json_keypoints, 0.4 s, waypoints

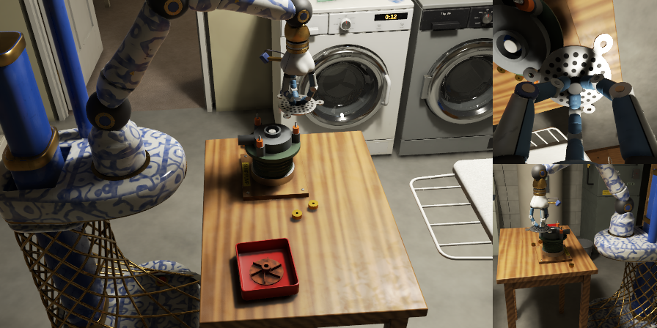R 552 104 1010, 1 1 -100, 76 65 1, 15, tips 0 -15 146, 14 8 146, -14 8 146. Base. Camera 410 -1197 1784, -1 80 -61, 100 -3 -4
{"arm": {"points": [550.6, 103.6, 1130.1, 538.3, 92.9, 1009.9, 565.2, 115.9, 1010.3], "thumb": [0.0, -15.3, 145.9], "index": [14.1, 8.1, 146.2], "middle": [-13.6, 7.6, 146.5]}, "base": [0.0, 0.0, 0.000]}

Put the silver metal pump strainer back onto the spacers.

{"arm": {"points": [492.0, 43.2, 1138.0, 484.0, 36.9, 1018.0, 500.8, 49.6, 1018.0], "thumb": [0.0, -2.1, 139.6], "index": [-4.5, -1.9, 135.3], "middle": [5.4, -3.1, 135.4]}, "base": [0.0, 0.1, 0.000]}
